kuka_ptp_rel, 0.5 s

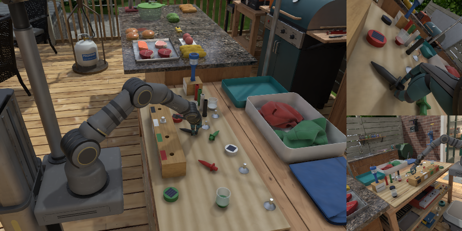R joints -28 54 2 77 40 18 -54, 544 330 33, -1 1 -100, 67 75 0, 11, tips 13 22 104, 13 55 105, 6 37 62. Torso joints 532. Base. Camera 225 -757 872, 16 82 -55, 98 -18 0

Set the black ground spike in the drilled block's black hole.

GRIP(5.4)
SET_thumb({thumb_x -0.8, thumb_y 3.4, thumb_z 0.1})
SET_index({index_x 0.1, index_y -4.5, index_z 0.1})
